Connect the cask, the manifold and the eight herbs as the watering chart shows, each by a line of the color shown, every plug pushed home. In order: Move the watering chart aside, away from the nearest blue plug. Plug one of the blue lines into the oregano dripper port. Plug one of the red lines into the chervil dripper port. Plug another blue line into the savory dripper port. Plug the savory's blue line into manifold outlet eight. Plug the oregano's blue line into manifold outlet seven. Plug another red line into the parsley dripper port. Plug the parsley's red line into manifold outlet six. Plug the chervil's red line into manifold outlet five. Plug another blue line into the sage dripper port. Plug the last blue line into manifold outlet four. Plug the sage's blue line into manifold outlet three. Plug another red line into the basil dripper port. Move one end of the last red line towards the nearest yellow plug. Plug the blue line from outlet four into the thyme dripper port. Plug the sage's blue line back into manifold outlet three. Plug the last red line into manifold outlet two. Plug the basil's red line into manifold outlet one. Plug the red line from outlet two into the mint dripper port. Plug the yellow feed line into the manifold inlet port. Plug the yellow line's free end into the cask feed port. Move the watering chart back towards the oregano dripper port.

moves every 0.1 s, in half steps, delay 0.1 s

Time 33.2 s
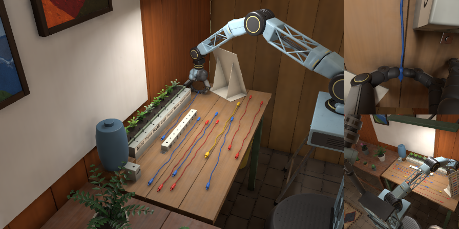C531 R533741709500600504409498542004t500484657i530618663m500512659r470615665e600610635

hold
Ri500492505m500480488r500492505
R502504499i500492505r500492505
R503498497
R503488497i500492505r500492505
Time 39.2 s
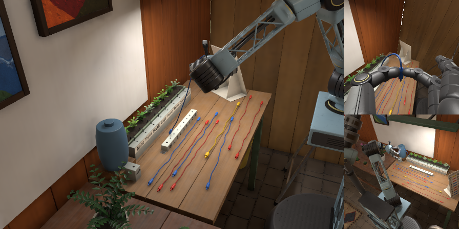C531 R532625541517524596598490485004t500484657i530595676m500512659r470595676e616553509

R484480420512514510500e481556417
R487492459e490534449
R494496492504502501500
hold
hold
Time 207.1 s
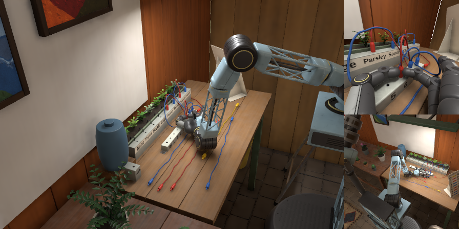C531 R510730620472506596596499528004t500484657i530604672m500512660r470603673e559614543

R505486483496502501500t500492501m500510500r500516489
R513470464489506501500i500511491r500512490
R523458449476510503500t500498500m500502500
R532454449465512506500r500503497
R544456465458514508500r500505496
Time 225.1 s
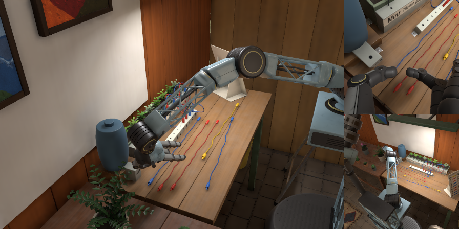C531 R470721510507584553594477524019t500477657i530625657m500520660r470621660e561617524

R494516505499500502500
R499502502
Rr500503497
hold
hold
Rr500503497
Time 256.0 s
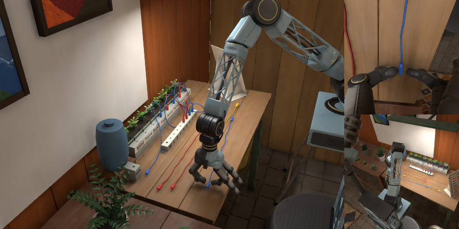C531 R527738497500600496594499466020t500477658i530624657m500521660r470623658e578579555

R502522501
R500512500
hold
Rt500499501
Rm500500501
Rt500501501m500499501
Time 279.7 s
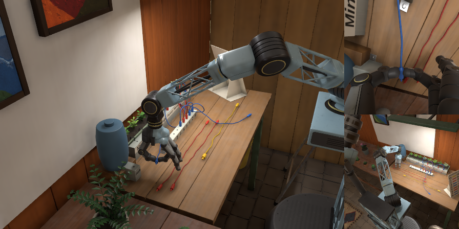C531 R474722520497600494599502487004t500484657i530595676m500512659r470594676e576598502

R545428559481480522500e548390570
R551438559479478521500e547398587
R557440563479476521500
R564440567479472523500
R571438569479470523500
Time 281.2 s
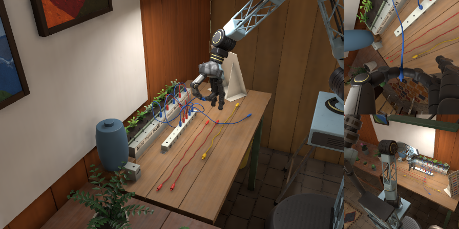C531 R526679570461587468581548533004t500484657i530595676m500512659r470594676e627540550

R511566568546522505500
R508552552541520504500
R503542540536518504500
R501536534532516505500
R502532528524514503500
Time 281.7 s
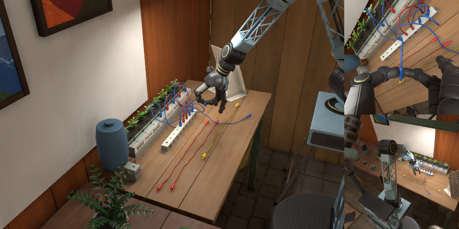C531 R529693587455589507584540536004t500484657i530595676m500512659r470594676e625541549

R500522521518510501500
R498516514516508501500
R497514512514508502500
R495514511514506502500
R495514515514506502500
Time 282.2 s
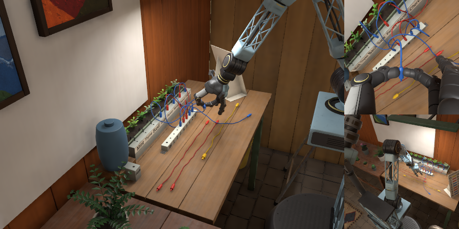C531 R529699593455585526587535535004t500484657i530595676m500512659r470594676e622543557

R492514512516508503500
R473514507529512502500e451526483
R452512499543518504500
R442508479549520504500
R439502465553520503500
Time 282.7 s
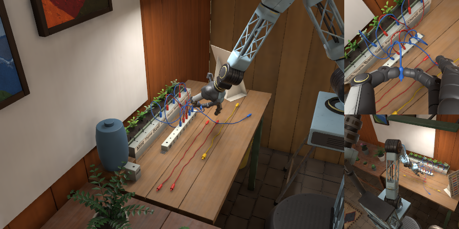C531 R524702596457577547589530534004t500484657i530595676m500512659r470594676e611549555

R444504463551518503500
R449516462549516502500
R453526467547514503500
R458534473545512503500
R460538480543510502500
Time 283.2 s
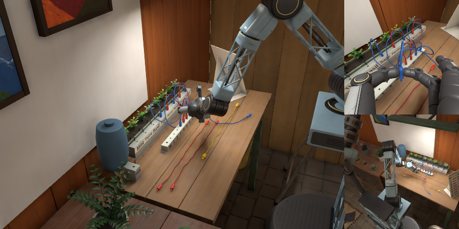C531 R511705589465549580594517530004t500484657i530595676m500512659r470594676e588568536

R461544484541508504500e422618448
R464548489539506503500
R465552504537506502500
R467554521537504502500
R471550533529502502500
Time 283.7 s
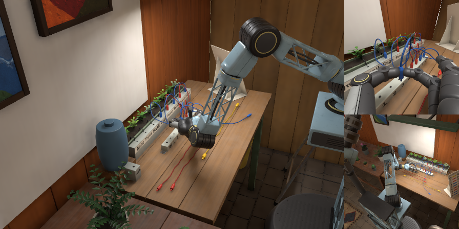C531 R501715586471519594596508528004t500484657i530595676m500512659r470594676e570596523

R480540540516500503500
R491522531
R497508516
hold
hold
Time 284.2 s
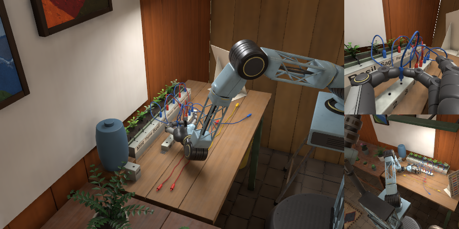C531 R497723593473506596596506527004t500484657i530595676m500512659r470594676e562613522

hold
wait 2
R499508502
R501514502
R501516504
R499510504
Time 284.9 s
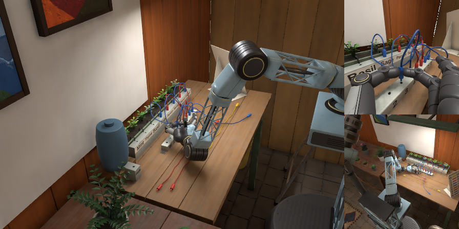C531 R497725593472506596596506527004t500484657i530595676m500512659r470594676e562614522

R499508504
R499508502
R499508502
R500506500
R501506498
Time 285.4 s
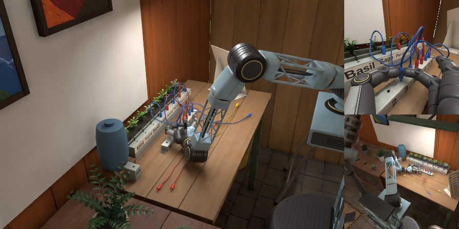C531 R497727594472506596596506527004t500484657i530595676m500512659r470594676e561616523

R501506498
hold
R502504501
hold
hold
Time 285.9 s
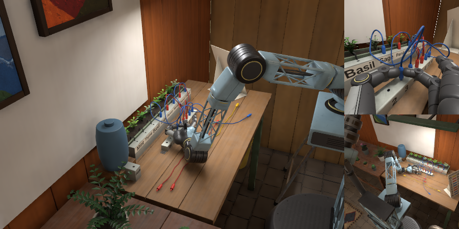C531 R497728594472506596596506527004t500484657i530595676m500512659r470594676e561617522

hold
R500508500
R500514500
R502516501
R502516501
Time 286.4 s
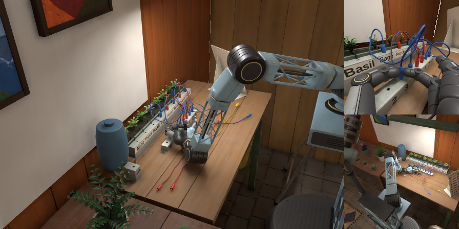C531 R497729594472506596596506527004t500484657i530595676m500512659r470594676e561618522

R502520501
R500522500
hold
R501514502
hold
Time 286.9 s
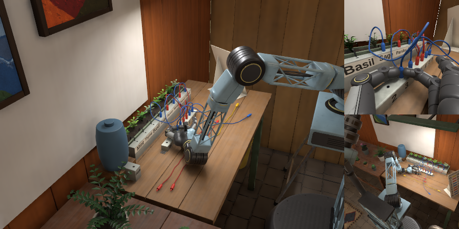C531 R497730594472506596596506527004t500484656i530595676m500512659r470594676e560619523

hold
hold
hold
hold
R501512502t500512494m500479488
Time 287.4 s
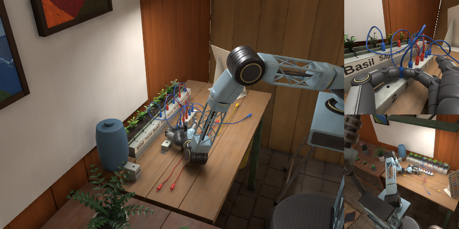C531 R497730594472506596596506527004t500484656i530595676m500512659r470594676e560619523

R501508502t500506497m500489495
R501502502t500499500m500499500
R501500502m500500499
R501500498m500501500
R506494481t500500499
R515486456t500499500i500502499m500501500r500502499
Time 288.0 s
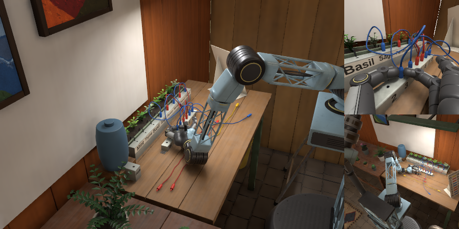C531 R497730594472506596596506527008t500482657i530595676m500514660r470594676e560619522

R523476428495504496500t500495500i500505497m500506500r500506498
R526470412487508494500t500495501i500515492r500515492
R522464404476516489500i500517490m500505500r500517491
R519462406467522486500i500516490r500516490
R506458414459526484500i500513491r500514490
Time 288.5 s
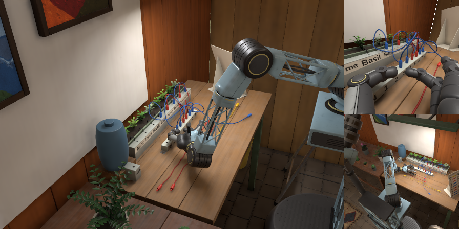C531 R502724576477515596597504522017t500478657i530608669m500519660r470607670e565608518

R493458423455526485500i500510492r500511491
R478466425451528488500i500508494r500508493
R470478424451528490500
R466490425450530492500
R464500425448530493500r500501499
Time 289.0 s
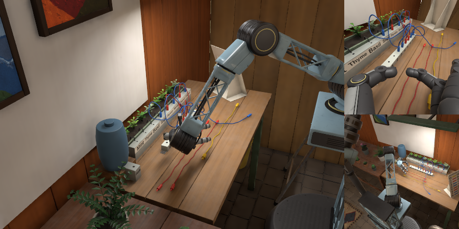C531 R501716554502552585600496500019t500477657i530625657m500520660r470623658e570594528

R462506424447530497500
R462512422448530501500
R464512418449532504500
R464512416448532508500e486522542
R463512414449530510500e489518545
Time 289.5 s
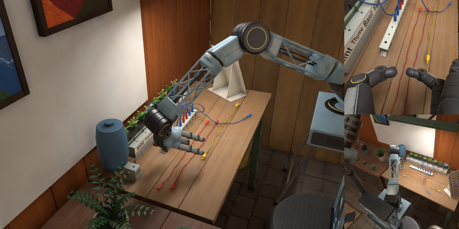C531 R492718533522583552597490476019t500477657i530624657m500520660r470624657e566599539

R464510410450530513500e488522561
R463510406450530514500e486530577
R463512406451528517500e487536586
R466516411458522517500e489538574
R471524423464518515500e490534549
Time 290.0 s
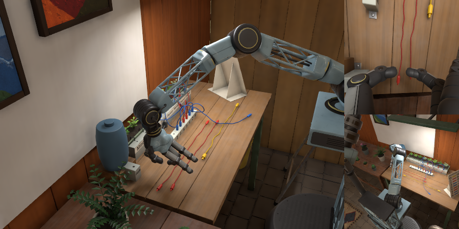C531 R482721509519598509589486457019t500477657i530624657m500520660r470624657e562607553

R481538451476512512500e490528526
R490542476488506507500e494524515
R498530493
R498512499
R499502502498500501500
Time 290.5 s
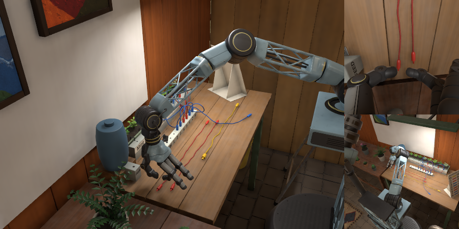C531 R478729497512599491586485451019t500477657i530624657m500520660r470624657e560614559

hold
hold
hold
hold
R501524496500504500500
R502548494500506500500
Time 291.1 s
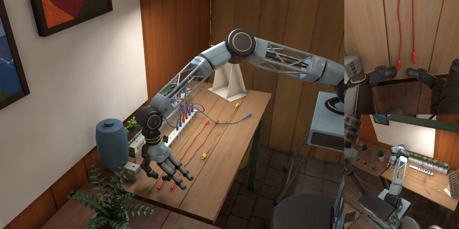C531 R478730497511599490586485451019t500477657i530624657m500520660r470624657e560614560

R502552494
R501536498
R502524501
R500522500
R498512499
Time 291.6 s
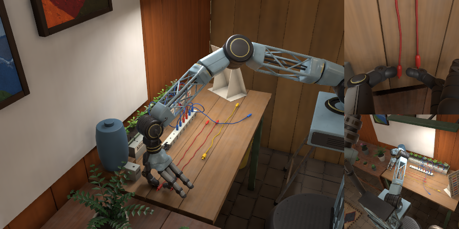C531 R478740496511599490585485449019t500477657i530624657m500520660r470624657e558620559

hold
Rt500499502
hold
Rt500499502m500499500
Rt500503502m500495500
R502504499498500499500
Rt500503501m500495500
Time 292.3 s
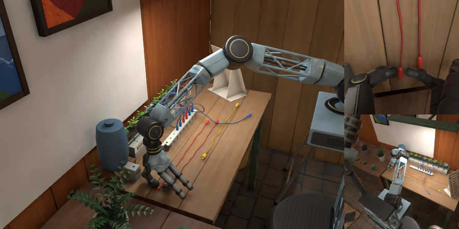C531 R478741496511599490585486449014t500480657i530624657m500518660r470624657e558620559

Rt500503501m500495500
Rm500495500
Rt500499501m500500501
Rt500502499i500499501m500493496r500498502
Rt500507496i500495504m500485491r500496504
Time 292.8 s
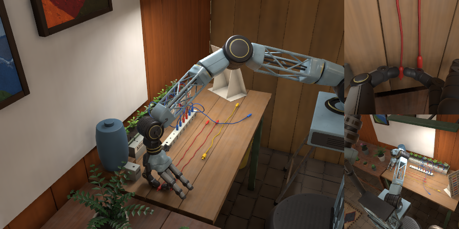C531 R478741496510599489585486449007t500483657i530624658m500514661r470624657e558620559

Rt500511493i500491507m500479486r500493506
Rt500509495i500492506m500483489r500492506
Rt500511495i500492506m500483490r500492506
Ri500492505m500482490r500492506
Rt500512494i500492505m500481489r500492505
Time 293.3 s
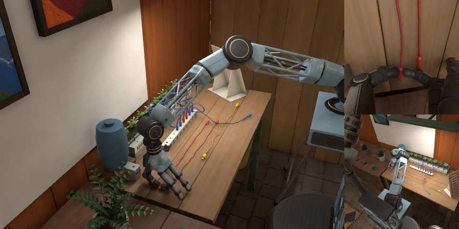C531 R478741496511599489585485449004t500483656i530613666m500511659r470615665e558620559

Ri500492505m500480488r500492505
Rt500513494i500492505r500492505
Ri500492505r500492505
R501496498i500492504r500492504
R502490499r500492504
